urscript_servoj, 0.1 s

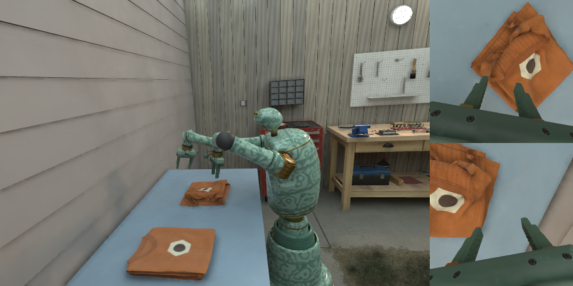R joints 101 -8 -48 39 88 -126 -40, 690 -24 211, 27 0 -96, 84 50 24, 71. L joints 135 15 -111 106 131 -84 141, 477 27 177, 18 1 -98, 53 -85 8, 48. Torso joints 229. Base. Camera 255 1315 723, 15 -95 -25, -99 -14 -7
servoj([1.7595, -0.1435, -0.8414, 0.6835, 1.5341, -2.1904, -0.6924]) # right
rq_move(91) # right
servoj([2.3503, 0.2554, -1.9410, 1.8422, 2.2906, -1.4703, 2.4530]) # left
rq_move(143) # left
set_torso([0.229])
set_base([0.000, 0.000, 0.0000])

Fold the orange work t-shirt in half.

servoj([1.7635, -0.1299, -0.8346, 0.6745, 1.5335, -2.1900, -0.6678]) # right
servoj([2.2907, 0.2432, -1.9296, 1.7858, 2.2542, -1.4854, 2.3311]) # left
rq_move(150) # left
set_base([0.000, 0.000, -0.0003])
